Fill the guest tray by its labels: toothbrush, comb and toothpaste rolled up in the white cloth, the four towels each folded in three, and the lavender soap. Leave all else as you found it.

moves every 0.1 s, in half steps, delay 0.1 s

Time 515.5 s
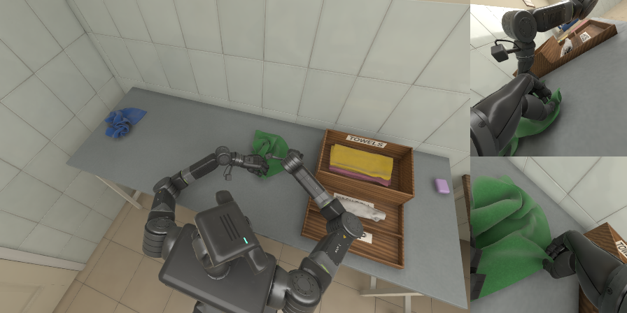C558 R549744395501600503535497593005t516541622i521559624m504562624r488560622l472562610e583710306 L514739380540591497409541505002t517458622i521440625m504443624r487446622l472444609e404726357

R497502499m500497500r500497500
Ri500494499
Rt500508497i500494498m501497499r500498500l500499500
Rm501496499l500499500
R497502499t500509497i500493498l500498500
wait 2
Rr500499500
Rt500510497
hold
Rm500496499
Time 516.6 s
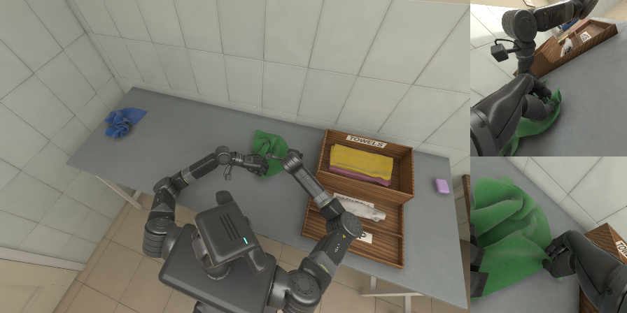C558 R548743396501600503536497593003t517541622i521559625m504560624r488556622l472558610e583710306 L514739381540591497409540505002t517458622i521440625m504443624r487446622l472444609e405725357

Rt500510496i499492497r500499500l501499500 L500498500
R499498498 L500494500
R497490499500502500500 L498488501
R497484497500504500500 L499484503501502502500
R497480497500504500500 L499484503501504504500
R497478499 L499484503501504504500
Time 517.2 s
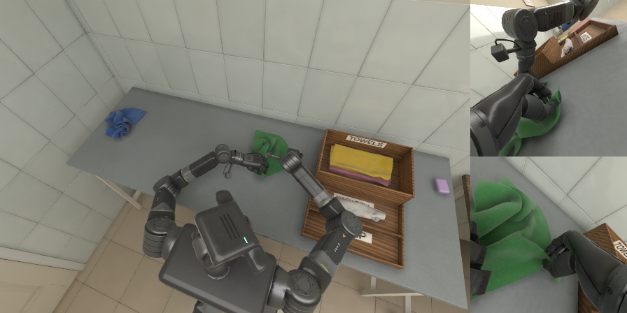C558 R548741395501600502537497593003t516541622i520559625m504560625r488555622l473557609e583709307 L514736382539592497408539506002t517458622i521440625m504443624r487446622l472444609e405724358

R497478499500502500500 L498484501501504504500
R497470499500504500500 L495476506501504504500
R496458499500506500500 L492464515501508504500
R494450500500508500500 L490454522501510504500
R494446502500508500500 L488452523500510506500
